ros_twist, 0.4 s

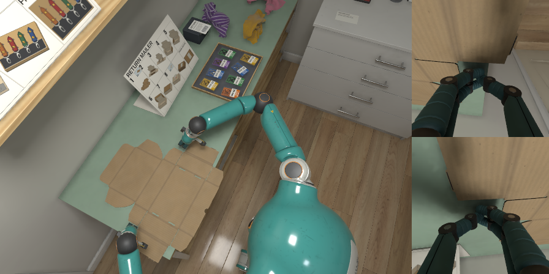R 601 -238 869, 37 4 -93, 4 100 5, 0, tips 0 -2 143, 12 0 144, -12 1 145. L 623 240 869, 39 -7 -92, 4 100 -6, 0, tips 0 1 143, 12 -1 144, -12 -2 145. Base. Camera 218 178 2032, 23 -37 -90, -90 -43 -5

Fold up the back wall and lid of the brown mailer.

right_twist: {linear: {x: -0.087, y: 0.004, z: 0.001}, angular: {x: 0.00, y: 0.00, z: 0.06}}
right_gripper: {position: 0.000}
right_thumb: {thumb_x: 0.000, thumb_y: 0.000, thumb_z: 0.000}
right_index: {index_x: 0.000, index_y: 0.002, index_z: 0.000}
right_middle: {middle_x: 0.000, middle_y: 0.000, middle_z: 0.000}
left_twist: {linear: {x: -0.121, y: 0.002, z: -0.003}, angular: {x: -0.01, y: 0.00, z: 0.06}}
left_gripper: {position: 0.000}
left_thumb: {thumb_x: 0.000, thumb_y: 0.000, thumb_z: 0.000}
left_index: {index_x: 0.000, index_y: 0.000, index_z: 0.000}
left_middle: {middle_x: 0.000, middle_y: 0.000, middle_z: 0.000}
cmd_vel: {linear: {x: 0.000, y: 0.000}, angular: {z: 0.000}}
